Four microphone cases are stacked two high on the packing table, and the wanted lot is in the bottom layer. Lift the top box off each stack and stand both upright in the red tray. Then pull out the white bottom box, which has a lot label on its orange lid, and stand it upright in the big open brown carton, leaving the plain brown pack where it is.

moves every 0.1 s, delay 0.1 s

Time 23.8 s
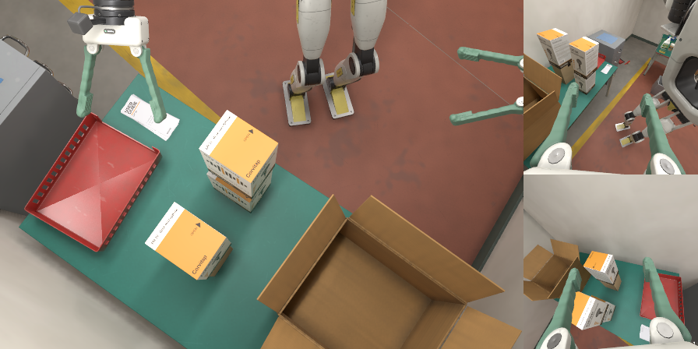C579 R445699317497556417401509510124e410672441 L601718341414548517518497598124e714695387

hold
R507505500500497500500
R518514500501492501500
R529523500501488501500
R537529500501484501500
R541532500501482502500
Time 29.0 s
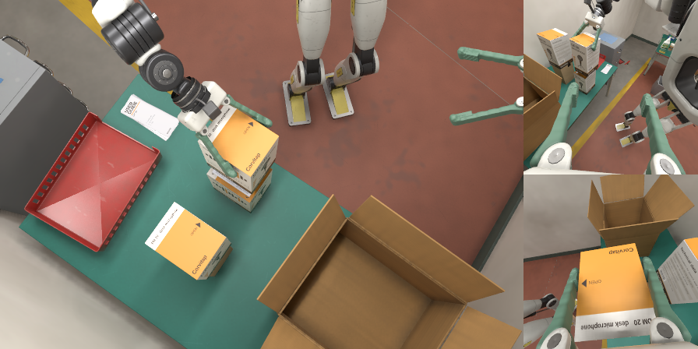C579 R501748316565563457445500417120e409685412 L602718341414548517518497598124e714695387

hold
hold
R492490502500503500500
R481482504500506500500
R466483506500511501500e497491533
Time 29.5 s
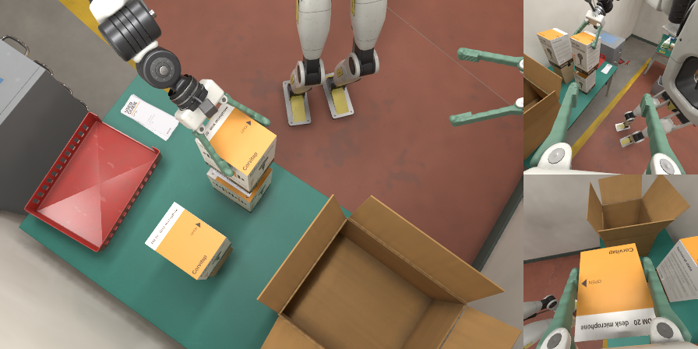C579 R497745317563562454441500419120e409683416 L601718341414548517518497598124e714695387

R454491508500515501500
R447496509500517500500
R445500509500517500500
R446503508500518501500e504489540
R446506507501518501500e505493534
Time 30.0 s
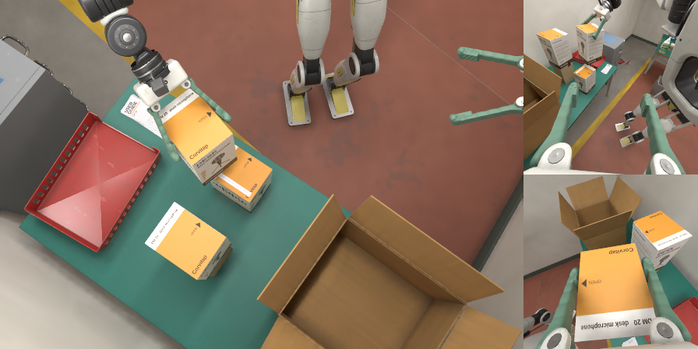C579 R470743321546562437419500441120e409676440 L601718341414548517518497598124e714695387

R447508507501517500500e505494530
R446512507501517500500
R447514505500517501500
R448517505501517501500
R449518504501517500500e502503511
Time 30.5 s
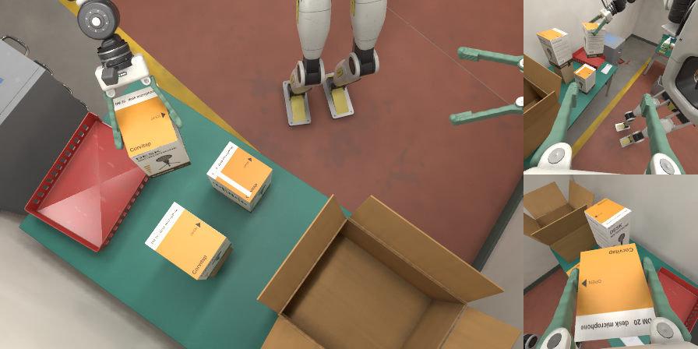C579 R441751324524562425405500470120e412674452 L601718341414548517518497598124e714695387

R449521504501517500500
R450523504501516501500
R451524504501516501500
R453525503501515500500e498510496
R454527502501515500500
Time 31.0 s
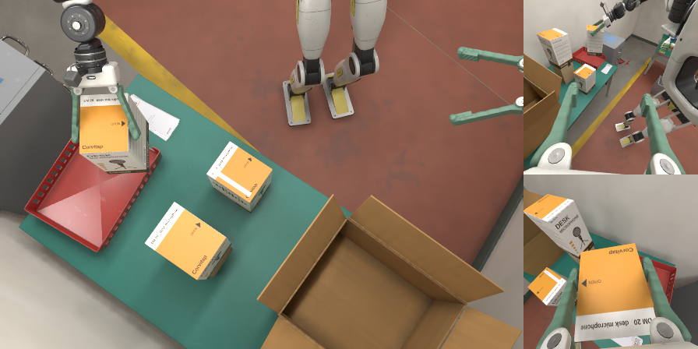C579 R414764325501562422400500499119e411678453 L601718341414548517518497598124e714695388

R456530502500515500500
R458532502501514501500
R461535502501513501500e495514480
R465539502501512500500e495517477
R471543502501510500500e496517473
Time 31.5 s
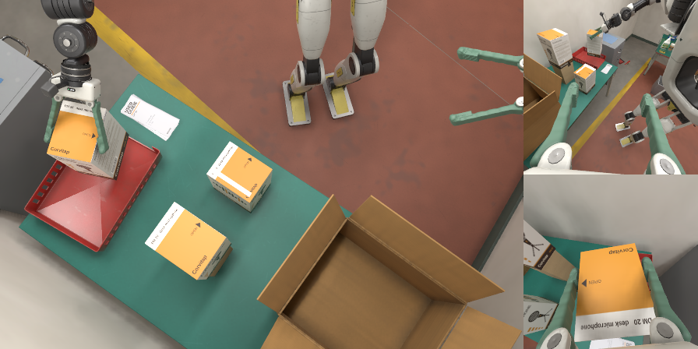C579 R391783326481562424403500524120e409685443 L601718341414548517518497598124e714694388

R478545502501508500500e496515464
R487542501e497511458
R494535500500502500500e499505456
R500529502e501505462
R502519501e502505472
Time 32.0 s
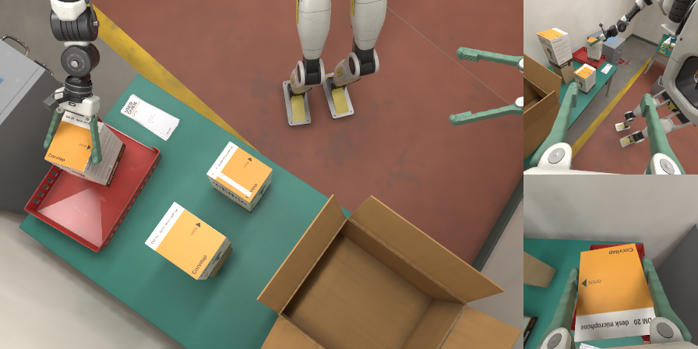C579 R384804326475562425405500531120e408690422 L601718341414548517518497598124e713695387

R502514501
R501511501
R501505500
R500501501
hold
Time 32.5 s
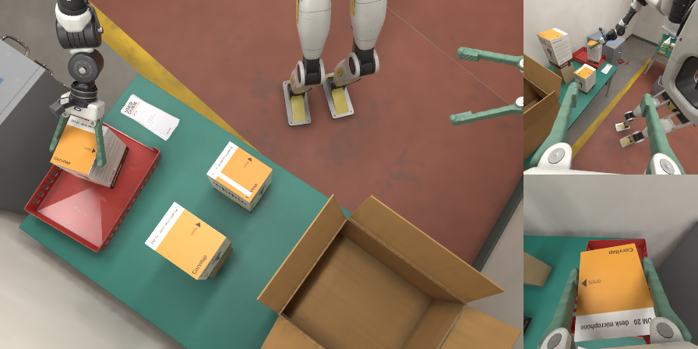C579 R384809326475562425405501532120e409692416 L601718341414548517518497598124e714695387

hold
R501501501501500500510
hold
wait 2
R500495500
R500486500e499491512
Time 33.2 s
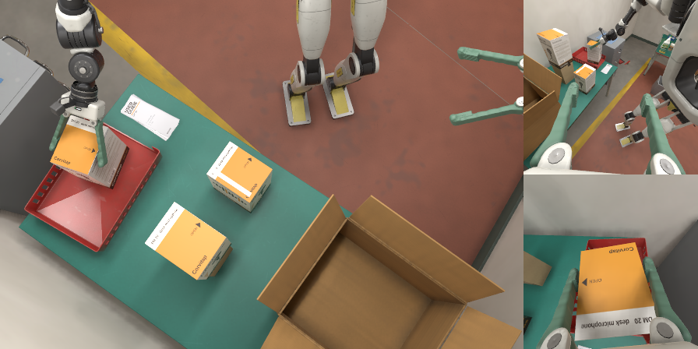C579 R384810326475563426405500532124e409692416 L601718341414548517518497598124e714695387

R501477499e498487518
R503471498500498500500e498485523
R510467494500494500500e499484525
R521460487499490500500
R529459483499486500500
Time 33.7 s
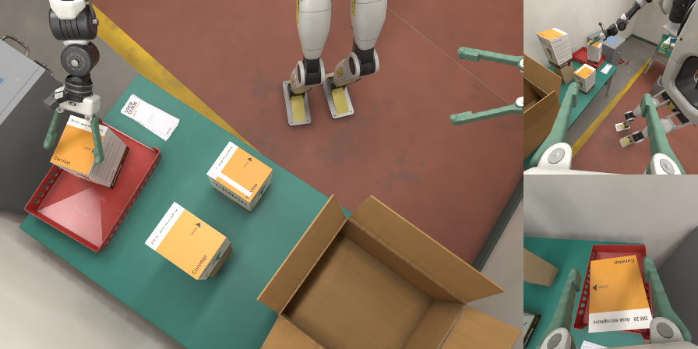C579 R388795324480562425403500526124e408683428 L601718341414548517518497598124e713695387

R534460479499483500500
R537464479499481500500
R539466478498481500500
R538468477498481500500e501496502
R539469476499480499500e500500498
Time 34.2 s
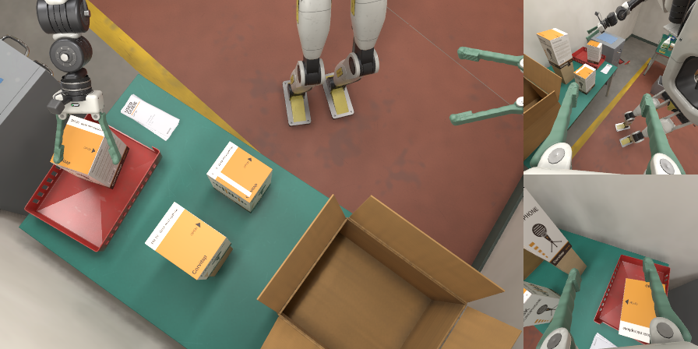C579 R407774313504560420400499494124e409678433 L601718341414548517518497598124e714695387

R539470476500480499500
R539470475499481499500
R539474474500481500500
R538474472500481500500
R539476470500481500500
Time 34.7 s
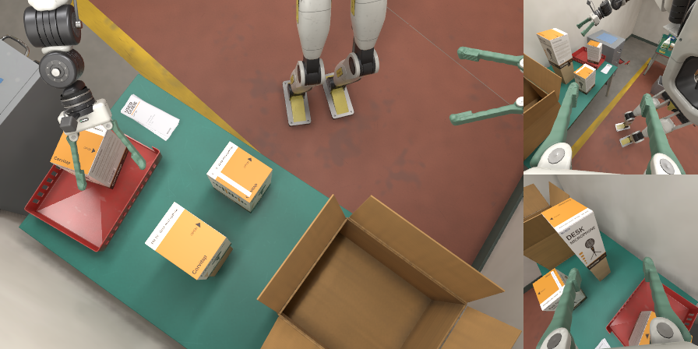C579 R428759300533560427409500459124e408679425 L601718341414548517518497598124e714695387

R539477468500481500500
R539479467500481500500
R539481466500481500500
R538483465500482500500
R538485465501483501500
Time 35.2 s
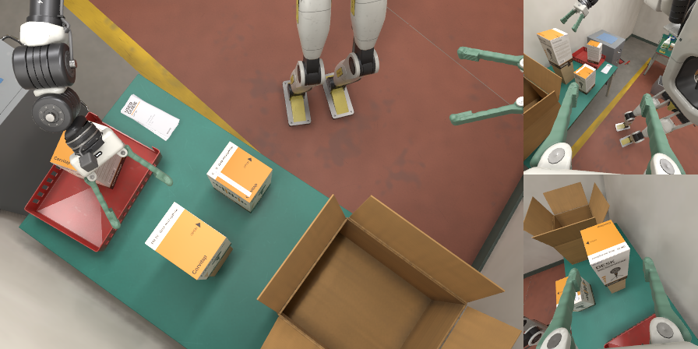C579 R449747282557559443429500429124e412690399 L601718341414548517518497598124e714695387

R534490470501486501500e525513442
R527496478501490500500e522504456
R517500487500494501500
R510504494
R504504497
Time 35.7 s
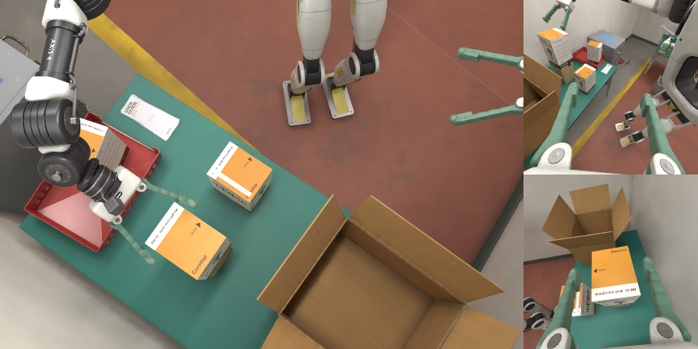C579 R464744270567560456445500416124e422694379 L602718341414548517518497598124e714695387

hold
hold
hold
hold
hold
hold
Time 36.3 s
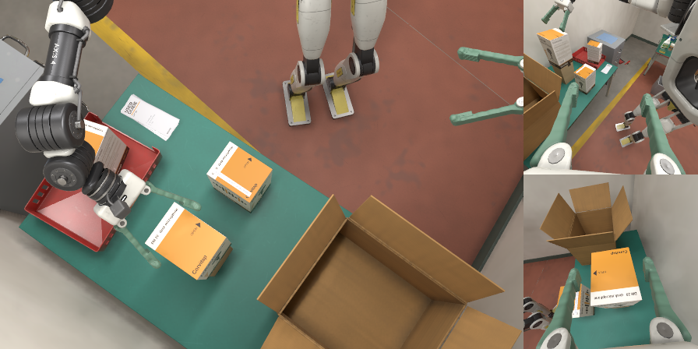C579 R464745269566560456445499417124e422694379 L602718341414548517518497598124e714695387

R499500501
hold
R499500500
hold
R500500500
R501501499
R507506495
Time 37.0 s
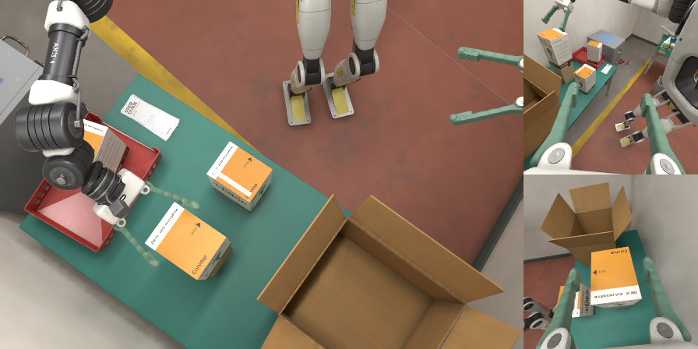C579 R464745269566560456445499417124e422694379 L601718341414548517518497598124e714695387

R514512491500500499500
R516516489
R515517490
R512516492
R509515494
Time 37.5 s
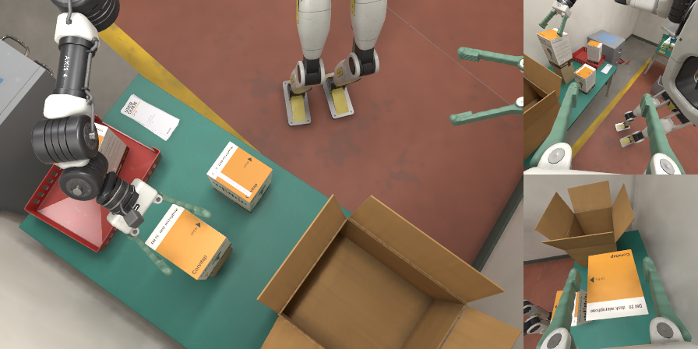C579 R471752265567560456445500417124e425698374 L601718341414548517518497598124e714695387

R505514496
R504513498
R501512499
R500510500
R500506500
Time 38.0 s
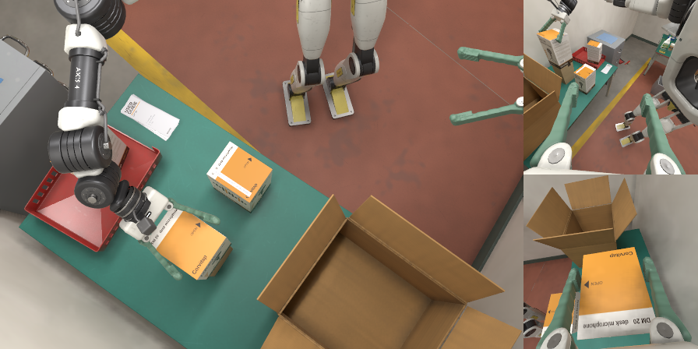C579 R473759263567560456445500417124e427701373 L602718341414548517518497598124e714695387

hold
hold
R500500500500500500491
hold
hold
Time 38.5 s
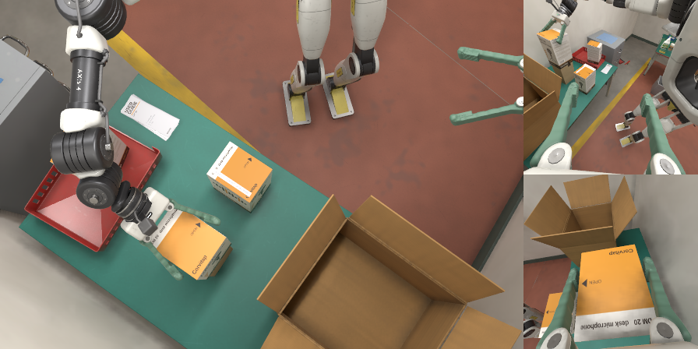C579 R473760263567560456445500417121e427701373 L602718341414548517518497598124e714695387

hold
R500499500
R500495502
R500489503
R501481504
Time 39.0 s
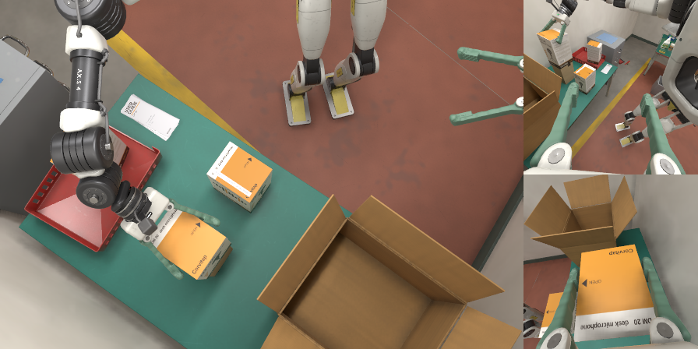C579 R473760264567560456445500417120e426701374 L601718341414548517518497598124e714695387

R502477505
R501483504
R500492502
hold
hold
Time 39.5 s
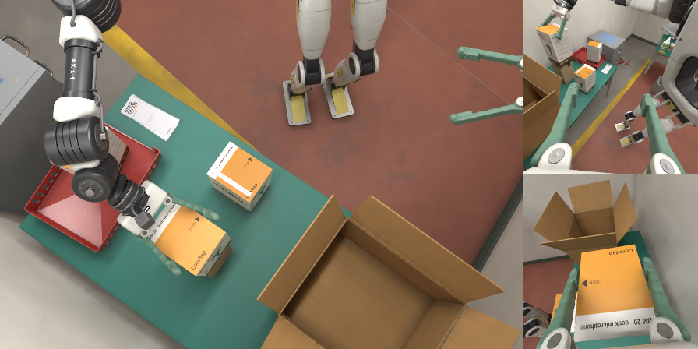C579 R474753265567560456445500417119e424699376 L601718341414548517518497598124e714695387

hold
hold
R501498501501500501500
R502498500
R501498500
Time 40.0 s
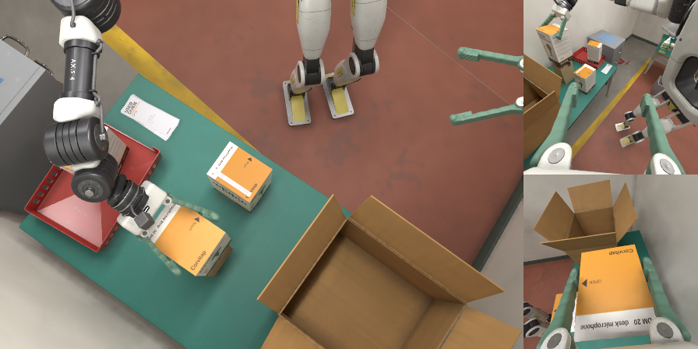C579 R474753265567560456445500417119e425698375 L601718341414548517518497598124e714695387

hold
hold
hold
R487497502500504500500
R473497504500509500500
R458497506500514501500
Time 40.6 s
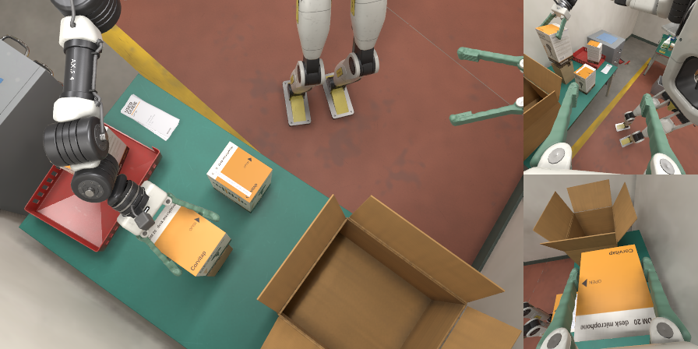C579 R470752265565560453441501419119e422698379 L602718341414548517518497598124e714695387

R450498507500517501500
R444499507500519500500
R444501507500519500500
R445503507501519501500
R447504508501519500500
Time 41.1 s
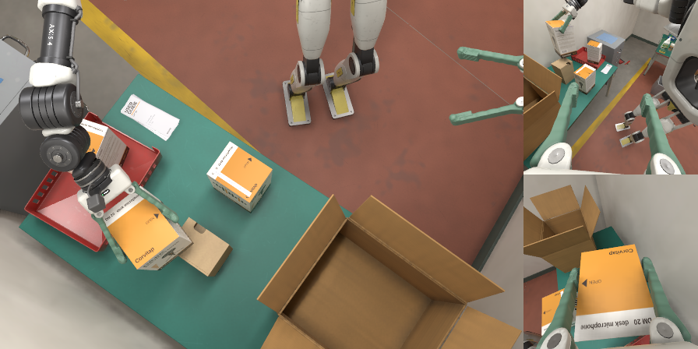C579 R442753268546560435418500442119e414693396 L601718341414548517518497598124e714695387

R448506510500519500500
R449510511500519501500
R452514512500519501500
R454516513501520500500
R456520515501520500500
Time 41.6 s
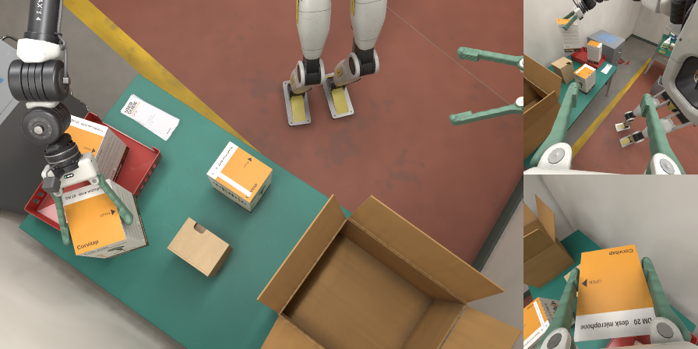C579 R415759274520560422403500475119e410687406 L601718341414548517518497598124e714695387

R458523516500519500500
R460528517500519500500
R462531518501519500500
R465536518501518501500
R467540517501517501500
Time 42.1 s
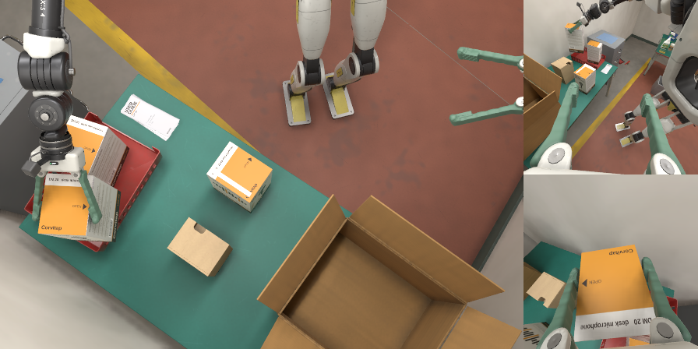C579 R393774282491560420401501511119e410688408 L601718341414548517518497598124e714695387

R472544515501515500500
R478546512501512500500
R486544508501508500500
R494538505501504500500
R499529502
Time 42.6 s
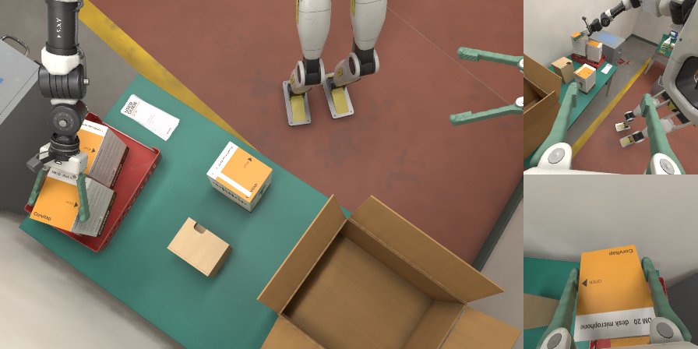C579 R380799288474560424405500532119e413700401 L601718341414548517518497598124e714695387

R501520501e505513489
R501514501
R501509500
R501507502
hold
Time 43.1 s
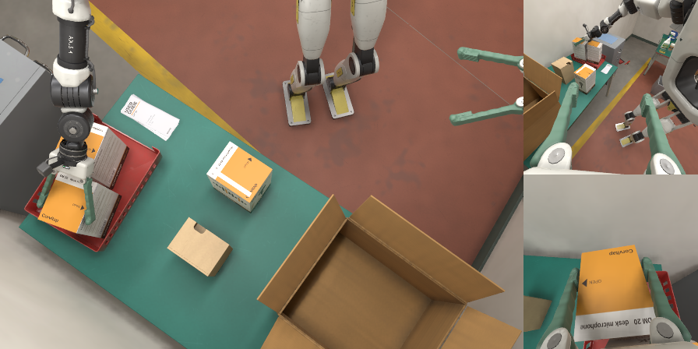C579 R380809288474560424406500533119e415706397 L601718341414548517518497598124e713695388

hold
hold
R500501500500500499510
hold
hold
hold
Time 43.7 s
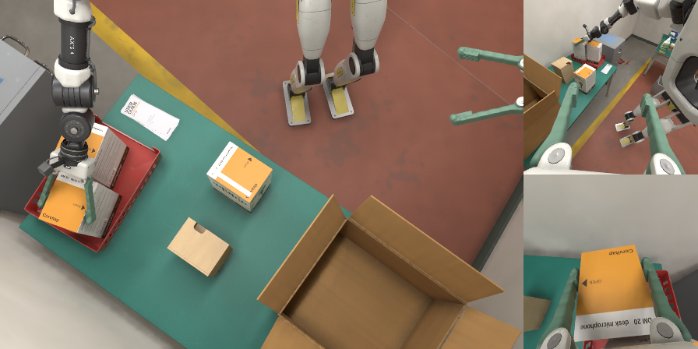C579 R380809288474560424406500533124e415706397 L602718341414548517518497598124e713695388

R500496500
R500486500
R502478501500499500500
R507474502501498500500
R519474505501494500500
